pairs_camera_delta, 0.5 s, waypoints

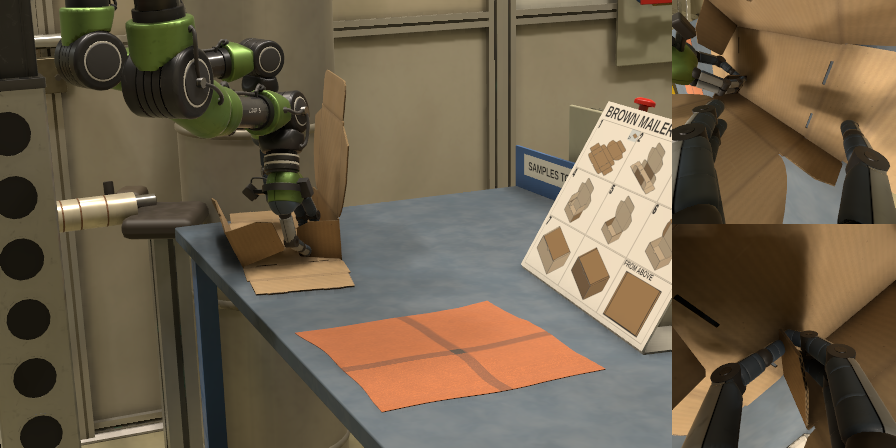R -51 39 1938, 29 83 48, 33 -56 76, 0, tips 0 -7 144, 12 7 146, -12 8 146. L -113 -87 2118, 22 90 -38, -22 42 88, 126, tips 0 74 146, 12 -72 147, -12 -72 147. Base. Camera 536, -4 -97 -25

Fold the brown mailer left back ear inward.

R: position x=+0 y=+5 z=+1 rotation rx=-0.2 ry=-0.2 rz=+0.7 thumb thumb_x=+0 thumb_y=+8 thumb_z=-3 index index_x=+0 index_y=-16 index_z=-9 middle middle_x=+0 middle_y=-16 middle_z=-7 | L: position x=+3 y=-3 z=+17 grip=-6 thumb thumb_x=+0 thumb_y=-5 thumb_z=-1 index index_x=+0 index_y=+4 index_z=-1 middle middle_x=+0 middle_y=+5 middle_z=+0
